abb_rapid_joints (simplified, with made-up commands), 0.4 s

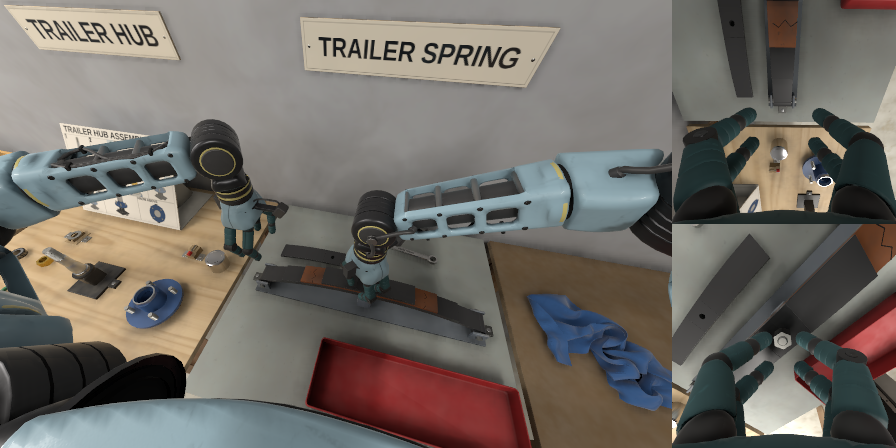R joints 111 11 -117 108 -76 63 43, 364 13 136, 0 0 -100, -69 -73 0, 24, tips 19 -20 131, 19 20 131, -19 19 131, -19 -20 131. L joints 107 73 -103 128 96 -90 55, 376 259 211, 0 0 -100, -100 0 0, 57, tips 19 37 131, 19 -36 131, -19 -36 131, -19 37 131. Torso joints 714. Base. Camera 129 20 611, 63 15 -76, 23 -97 0
T_ROB_R: MoveAbsJ [111.2,10.5,-116.9,108.3,-75.8,63.0,42.8], v10, fine, tool0;
T_ROB_R: g_MoveTo 24.0;
T_ROB_R: Set_thumb [18.9,-19.9,130.8];
T_ROB_R: Set_index [18.6,20.3,131.4];
T_ROB_R: Set_middle [-18.6,19.4,130.7];
T_ROB_R: Set_ring [-18.6,-19.9,131.1];
T_ROB_L: MoveAbsJ [107.4,72.7,-102.5,128.1,96.4,-90.0,54.9], v10, fine, tool0;
T_ROB_L: g_MoveTo 57.4;
T_ROB_L: Set_thumb [18.6,37.1,130.9];
T_ROB_L: Set_index [18.6,-36.5,131.1];
T_ROB_L: Set_middle [-18.6,-36.5,131.1];
T_ROB_L: Set_ring [-18.6,36.5,131.1];
Set_torso [714.3];
Set_base [0.0,0.0,0.0];

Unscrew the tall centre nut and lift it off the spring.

T_ROB_R: MoveAbsJ [114.7,7.1,-120.9,103.6,-69.4,59.6,100.0], v50, fine, tool0;
T_ROB_R: Set_thumb [18.9,-19.4,130.7];
T_ROB_R: Set_index [18.6,19.7,131.2];
T_ROB_R: Set_middle [-18.6,19.7,130.8];
T_ROB_R: Set_ring [-18.6,-19.5,130.8];
T_ROB_L: MoveAbsJ [107.4,72.7,-102.5,128.1,96.5,-90.1,54.9], v10, fine, tool0;
T_ROB_L: g_MoveTo 57.7;
T_ROB_L: Set_thumb [18.6,37.3,131.0];
T_ROB_L: Set_index [18.6,-36.9,131.1];
T_ROB_L: Set_middle [-18.6,-36.9,131.2];
T_ROB_L: Set_ring [-18.6,36.9,131.1];
